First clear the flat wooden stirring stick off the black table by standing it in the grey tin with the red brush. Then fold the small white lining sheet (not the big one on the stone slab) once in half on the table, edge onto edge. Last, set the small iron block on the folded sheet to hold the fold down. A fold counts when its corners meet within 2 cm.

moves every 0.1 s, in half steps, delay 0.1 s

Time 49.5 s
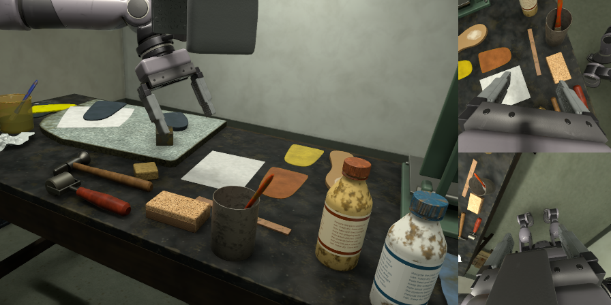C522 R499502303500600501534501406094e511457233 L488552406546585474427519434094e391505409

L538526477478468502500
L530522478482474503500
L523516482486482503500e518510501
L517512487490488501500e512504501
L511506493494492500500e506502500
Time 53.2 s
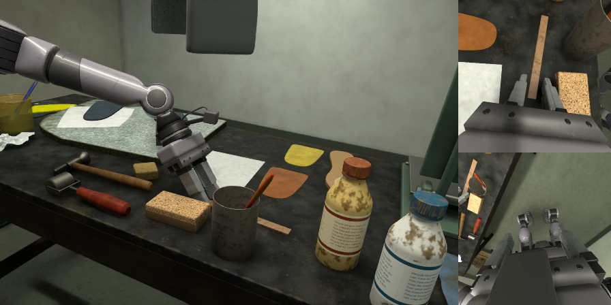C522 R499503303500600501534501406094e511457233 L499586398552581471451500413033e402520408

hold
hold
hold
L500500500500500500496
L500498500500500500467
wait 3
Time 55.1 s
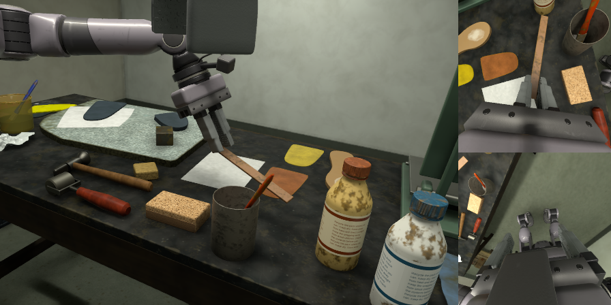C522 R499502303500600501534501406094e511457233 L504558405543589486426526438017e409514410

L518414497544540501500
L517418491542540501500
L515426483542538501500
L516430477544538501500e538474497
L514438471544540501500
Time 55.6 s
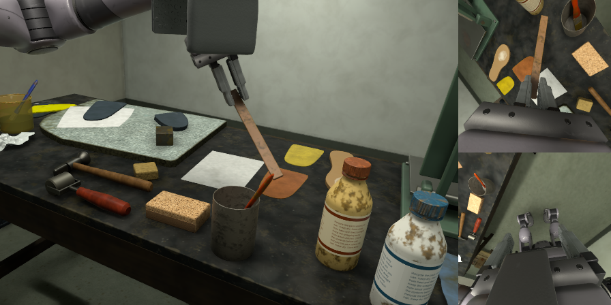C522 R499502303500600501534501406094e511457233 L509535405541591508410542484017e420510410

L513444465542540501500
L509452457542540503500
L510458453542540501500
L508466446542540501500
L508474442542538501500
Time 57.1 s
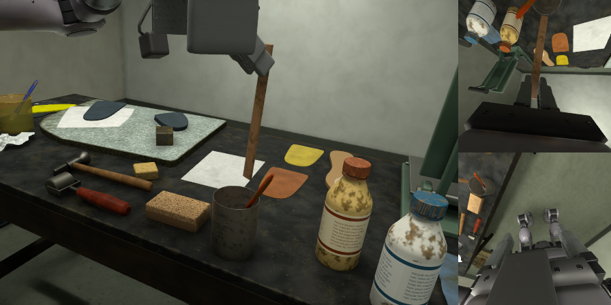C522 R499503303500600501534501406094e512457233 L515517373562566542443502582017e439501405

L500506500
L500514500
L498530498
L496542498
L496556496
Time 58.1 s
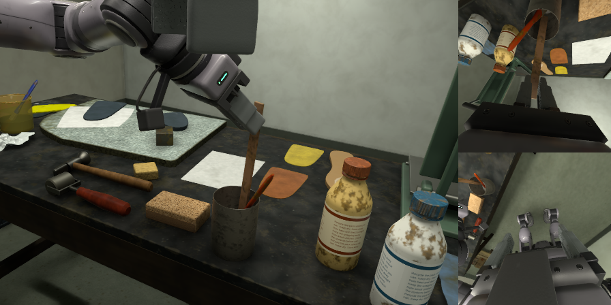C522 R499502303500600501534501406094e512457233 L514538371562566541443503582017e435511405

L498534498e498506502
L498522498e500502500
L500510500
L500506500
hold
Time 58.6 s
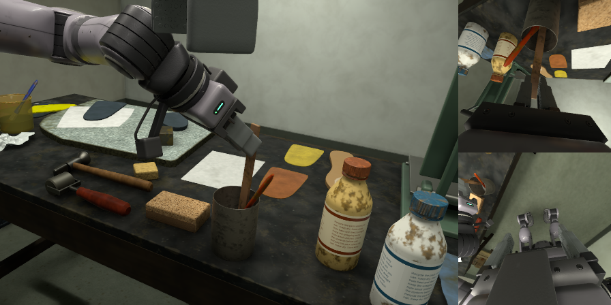C522 R499502303500600501534501406094e511457233 L513545371562566542443502582017e435514405

hold
hold
L500500500500500500517
hold
hold
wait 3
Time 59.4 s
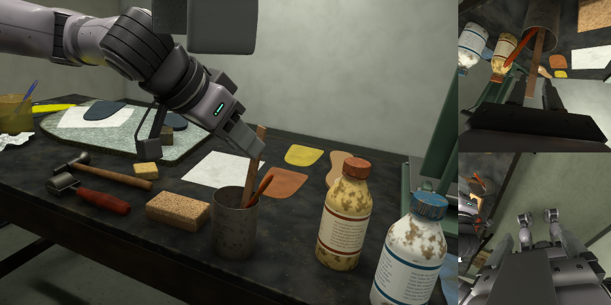C522 R499502303500600501534501406094e511457233 L513546371562566542443502582034e435514405

hold
hold
L498490498
L494480498
L492464495
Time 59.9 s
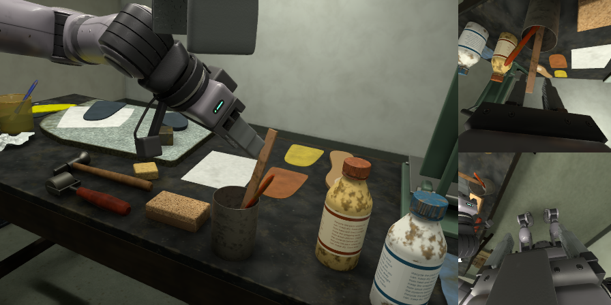C522 R499502303500600501534501406094e511457233 L513544371562566542443502582034e435514405

L490452499500500502500
L489450511500506506500
L488460531499512512500
L492480556497518518500
L496496576496524522500
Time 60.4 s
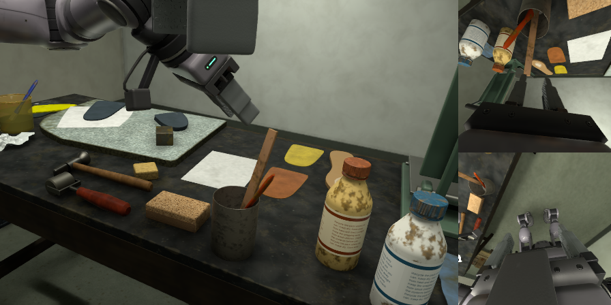C522 R499502303500600501534501406094e511457233 L510533375561570537448499585034e431508407

L495506588498528526500
L495512592498530528512
L497522592498530528500
L495530590498530528523
L494544582498530528500
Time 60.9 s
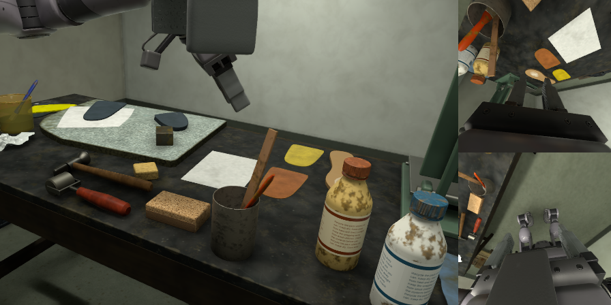C522 R499502303500600501534501406094e511457233 L509537399548585521473492596034e416504411

L494556576498530528535e504498500
L495566570498530528500e520504498
L495572568498530528511
L493576564498530528500
L493578566498530528510
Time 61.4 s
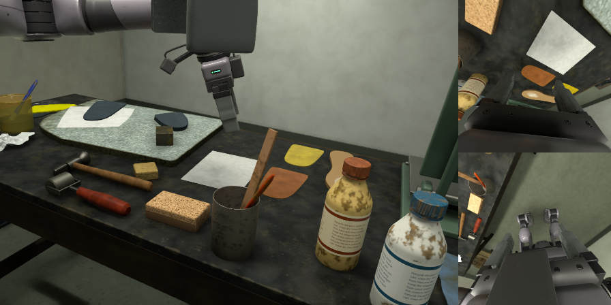C522 R499502303500600501534501406094e511457233 L507554419528596507503492600080e419506410

L493576568500530528500
L493576566500530526500
L494570558498526522500
L494566548498520520500
L496556532501514514500
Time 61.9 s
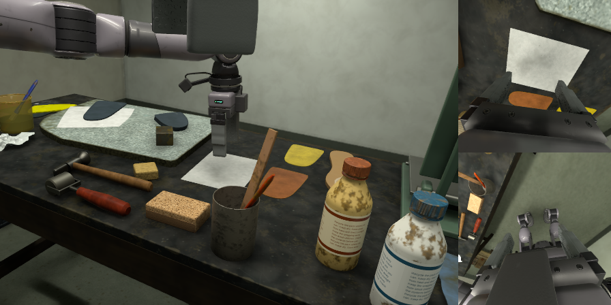C522 R499502303500600501534501406094e511457233 L505573436505600500530499595090e436511405

L496546520501508508500
L497532512502504504500
L502518504
L502506500
hold
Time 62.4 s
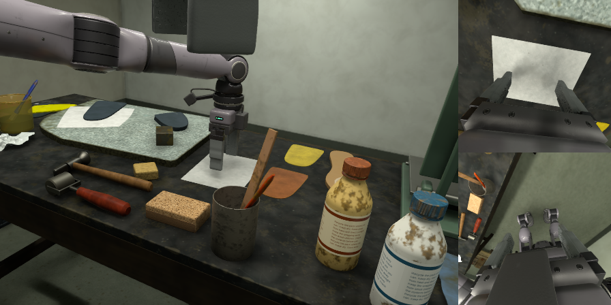C522 R499502303500600501534501406094e511457233 L505583440500600500536501593090e447515399

hold
L500502502
L498506504
L494512506
L492516505500502500500
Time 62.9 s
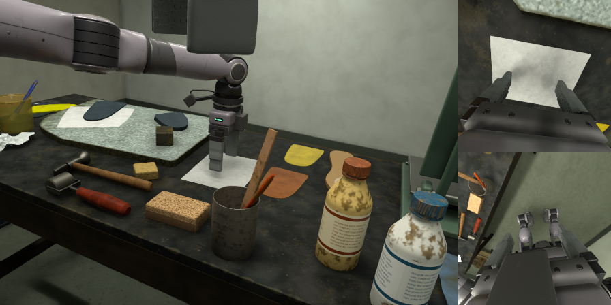C522 R499502303500600501534501406094e511457233 L504583440500600500535500594090e447515399

L492518505
L494520506
L498518504
L500514502
L500514500
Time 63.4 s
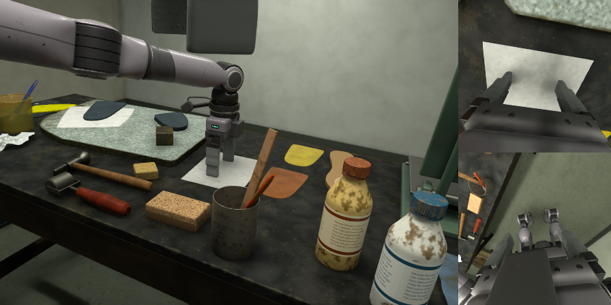C522 R499502303500600501534501406094e511457233 L503588442500600500536500593090e448517398

L498518498
L498520498
L498522498
hold
hold
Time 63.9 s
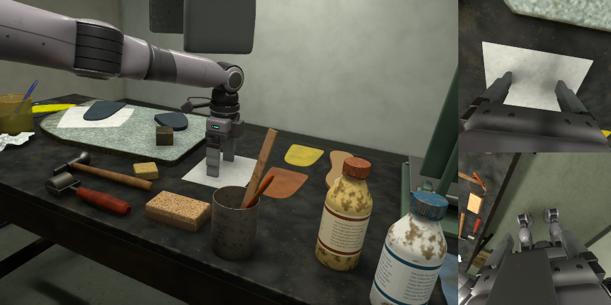C522 R499502303500600501534501406094e511457233 L503588442500600501536499593089e449518397

L498520498498502500497
hold
L498520498498500500492
hold
L496518498498500502495
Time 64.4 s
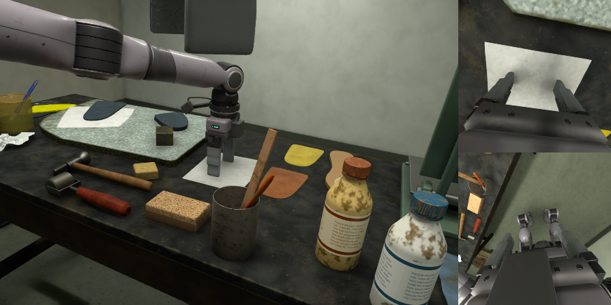C522 R499502303500600501534501406094e511457233 L503588442500600501536499593082e449518397

hold
L496520498498500502495
hold
L496520498498500500495
hold
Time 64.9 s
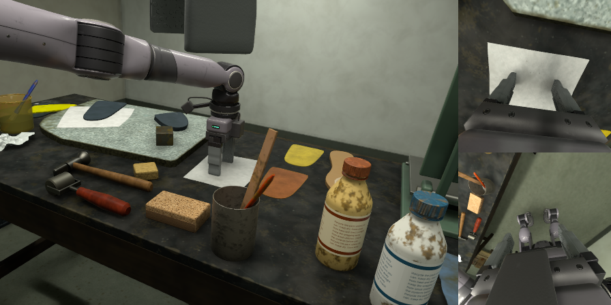C522 R499502303500600501534501406094e511457233 L503588442500600501536499593070e450518396

L496520498498502502495
hold
L496520496498500502497
hold
hold
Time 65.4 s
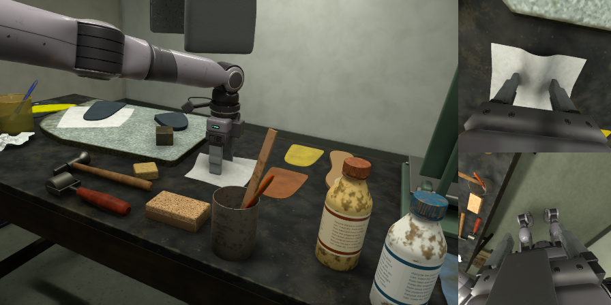C522 R499502303500600501534501406094e511457233 L503588442500600501536499593063e450518396

hold
L496518496498500500490
L496516496
L496514498498500502490
L496514498498500502490
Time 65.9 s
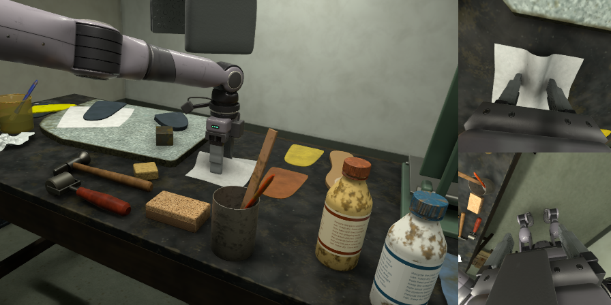C522 R499502303500600501534501406094e511457233 L503588442500600501537499593044e448518397

L496512498500500500490
L496512498498500500490
L496512498498500502490
L496512498500500502490
L496512498500500502490
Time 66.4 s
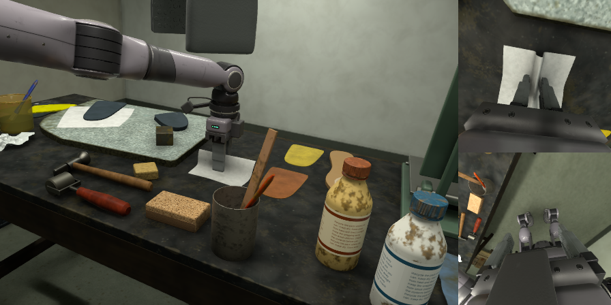C522 R499502303500600501534501406094e511457233 L503588442500600501537499593023e448518397

L496510500498500502490
L498512500498500500493
L498512500500500500493
hold
hold
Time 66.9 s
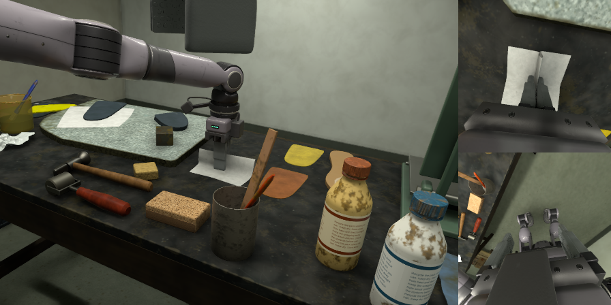C522 R499502303500600501534501406094e511457233 L503588442500600501537499593007e448518397

L498506498
L498498498
L498484500502500500500
L500468502506500496500
L502458504514500495500
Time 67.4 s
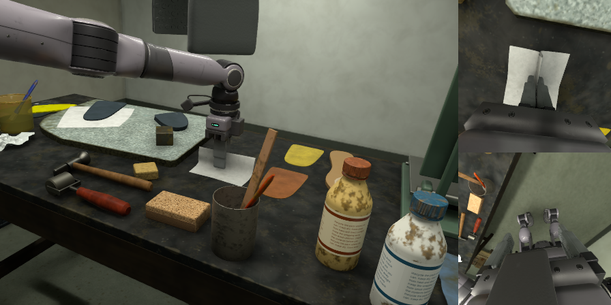C522 R499502303500600501534501406094e511457233 L503585442500600502537498593007e446517399

L502454506521500492500
L502456506529500488500
L502462506533500486500
L504472506535500487500
L504480506535500487500
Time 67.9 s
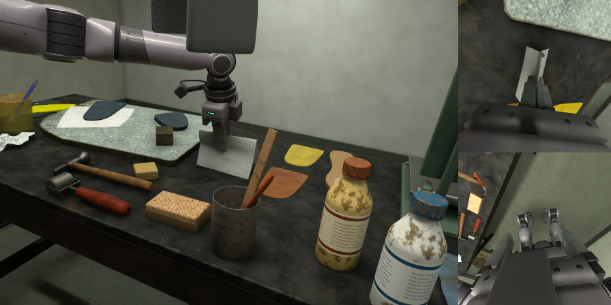C522 R499502303500600501534501406094e511457233 L503574443510596526535472589007e431513407

L504484506533500486500
L504488506533500486500
L504492506535500485500
L502494506537500485500
L502496504535500487500
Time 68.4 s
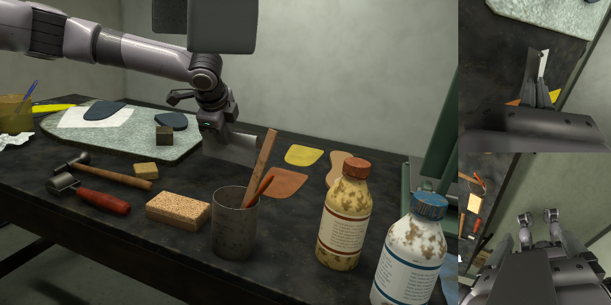C522 R499502303500600501534501406094e511457233 L504571445522580556529440575007e422512409

L502502504533500486500
L500512500529500488500
L496520496523500492500
L495528488512500497500
L493532483
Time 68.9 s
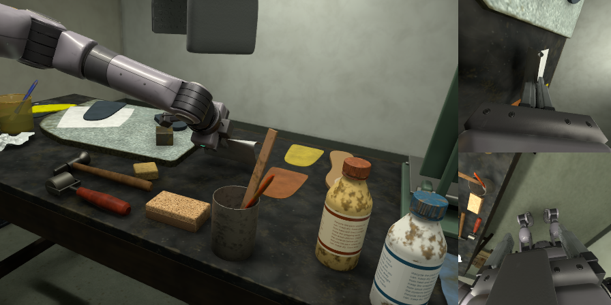C522 R499502303500600501534501406094e511457233 L504574444529561574522420556007e420516409

L491534481
L490536479496500502500e504504498
L492530479494500504500
L495522484494500502500
L495518488494500502500
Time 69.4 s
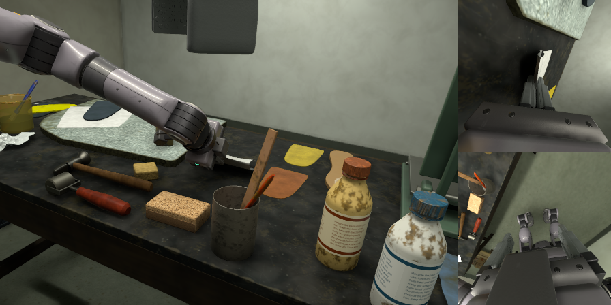C522 R499502303500600501534501406094e511457233 L502582439529563573523422558007e420518408

L497510492
hold
hold
hold
L502494506500500500514
L505486510500500500539
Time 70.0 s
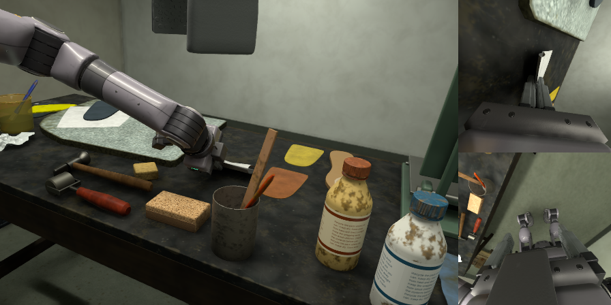C522 R499502303500600501534501406094e511457233 L501584437528564571524423560007e420519408

L507478517
L507476519500500500540
L505480516500500500540
L505486510500500500539
L504492506
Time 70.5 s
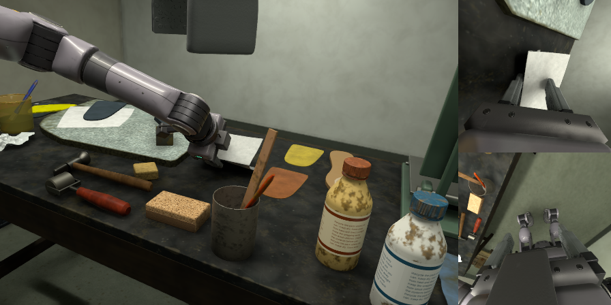C522 R499502303500600501534501406094e511457233 L503579442528564571524423560047e420517408

hold
hold
hold
hold
hold
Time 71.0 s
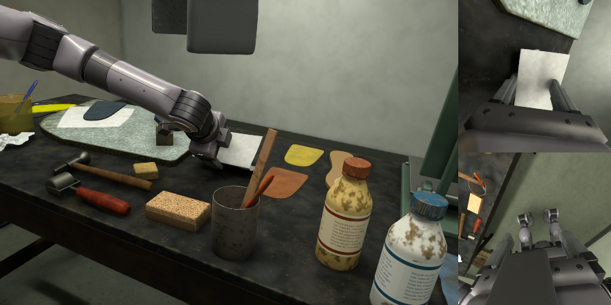C522 R499502303500600501534501406094e511457233 L503578442528564571524423560065e420517408

L496500494
L493496485
L488492471
L485486461
L483482455500506504500
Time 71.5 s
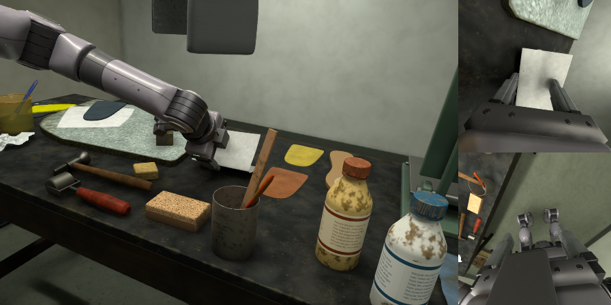C522 R499502303500600501534501406094e511457233 L501577437528564571524423560065e419517409

L485480455497514508500
L493482463493524515500
L498484474490532521500
L501488484488540525500
L505490488488546527500
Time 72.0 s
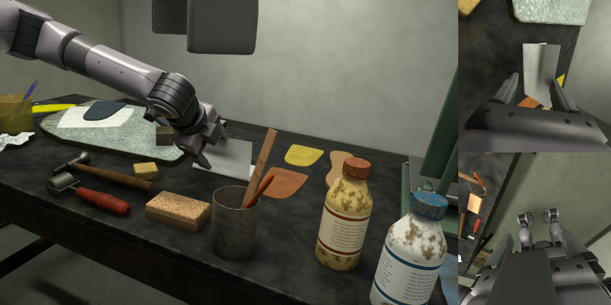C522 R499502303500600501534501406094e511457233 L499572428533572561545431557065e414513410

L505492490488548529500
L505492490488548529504
L505492492488548529500
L502494494488548529508
L504500496486548529500
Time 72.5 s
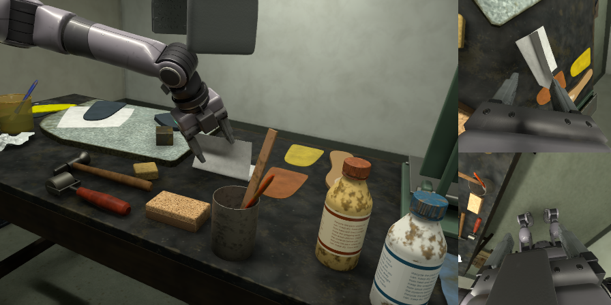C522 R499502303500600501534501406094e511457233 L500570425533587536582455534073e411508411

L504502500486548529503
L504504504488548529500e530490498
L504506506488548527504
L503506508488550529500
L503506508488548529500
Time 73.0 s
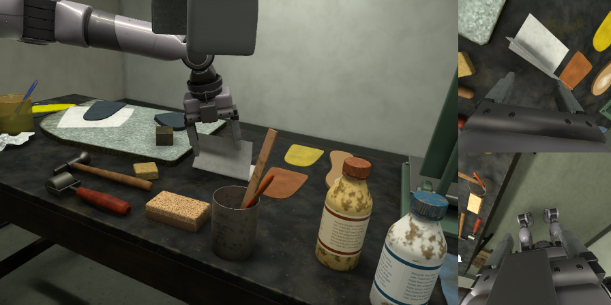C522 R499502303500600501534501406094e511458233 L501571426519597513598482497080e418506411

L504504506488544525500
L502504506490538521500
L500504504495526516500
L500502502497516510500
L500500502498508504500
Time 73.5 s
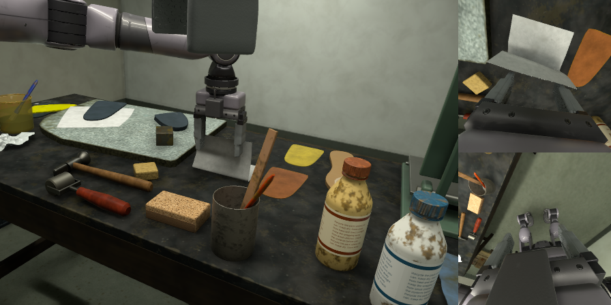C522 R499502303500600501534501406094e511457233 L501572428501600500594500465080e431507407

hold
hold
hold
L500506504
L499514510502502500500
L501526514
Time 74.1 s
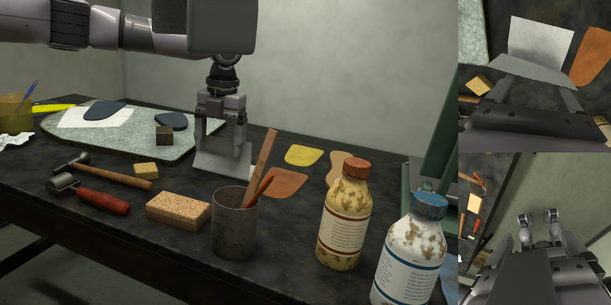C522 R499502303500600501534501406094e511457233 L501572429500600500593500463080e433508407

L503536518500502500500
L502544520
L505546518500502500500
L503542514
L503536508
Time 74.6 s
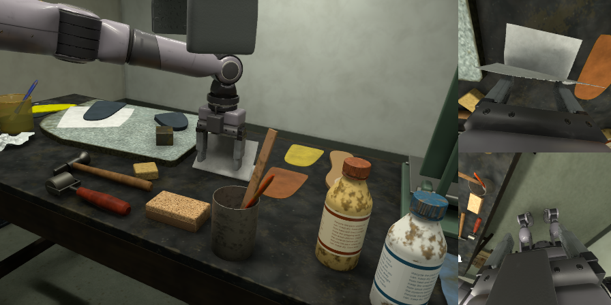C522 R499502303500600501534501406094e511457233 L502583434500600500592500461080e437512405

L502528504
L502520502
L502512502
L500508500
L500510500
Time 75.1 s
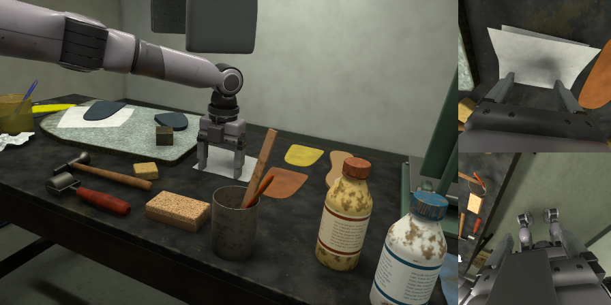C522 R499502303500600501534501406094e511457233 L502588435500600500592500461080e440515402

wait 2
L500502500
L498492500
L498474498502496500500
L496452496504492498500
L486440501506490498500e464464521
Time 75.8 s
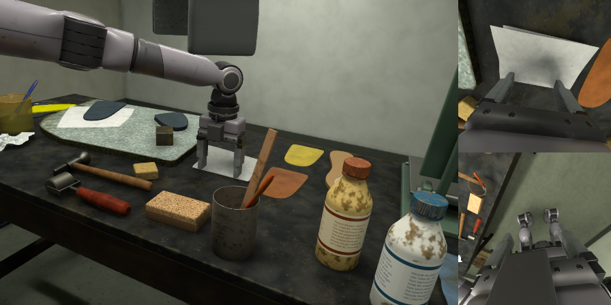C522 R499503303500600501534501406094e511458233 L502586435499600501593501462080e439514403

L473438510508486499503
L456442525510482499500
L443452538510480497507
L432464553510480497500
L427476563512480499505
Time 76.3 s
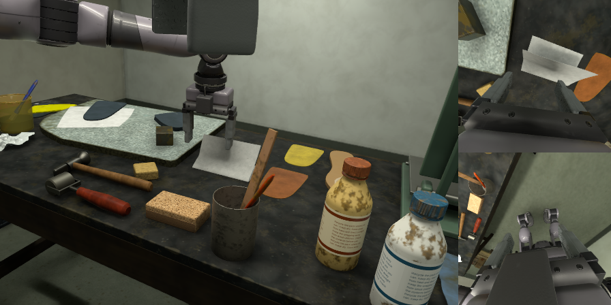C522 R499502303500600501534501406094e511457233 L493570439501600509597501476087e425506409

L426488571512480499500
L430498573512480499500
L430504575512480499500
L436506571510482499500
L445510560508486499500
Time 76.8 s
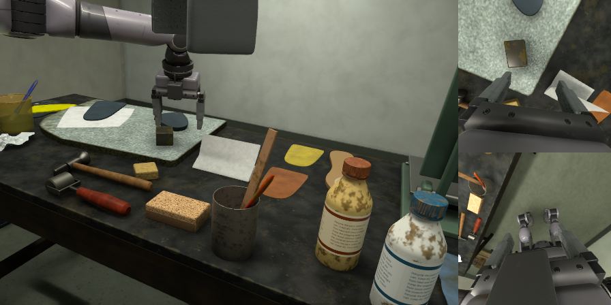C522 R499502303500600501534501406094e511457233 L474567458500598521600501495092e411504411

L461512543508488499500
L474512526
L489510511502496500500
L498506504
hold
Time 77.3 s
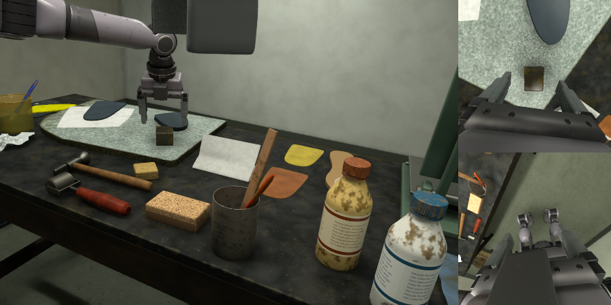C522 R499502303500600501534501406094e511457233 L464570468498597526600500505092e408505411

hold
hold
L500500500500498500500
L500500500500494500500
L500502498500488500500
L500502498500482500500
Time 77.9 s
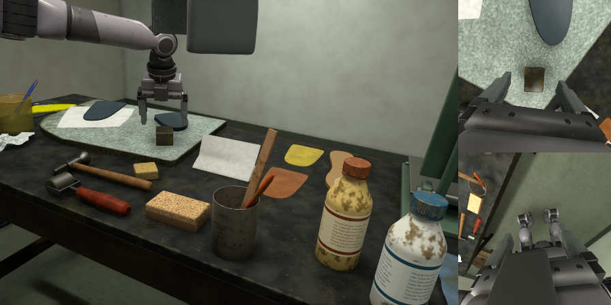C522 R499502303500600501534501406094e511457233 L464570468498597526600500508092e408505411

L498508500500482500500
L498514500500484500500
L498522500500490500500e510500501
L500526500500496500500
L500524500
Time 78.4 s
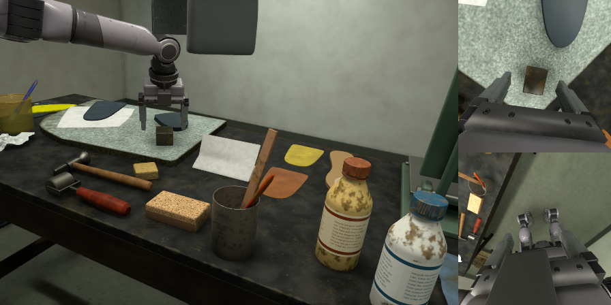C522 R499503303500600501534501406094e511457233 L463574468494597525598500521092e410506411

L500522500
L500518500
L500512500
hold
hold
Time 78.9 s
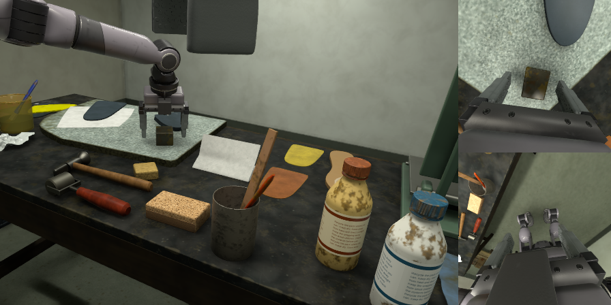C522 R499502303500600501534501406094e511457233 L463579468494597525598500521092e412507411

hold
L500500500500500500460
L500500500500500500460
L500500500500500500460
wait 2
L500500500500500500460
L500500500500500500460
L500500500500500500490
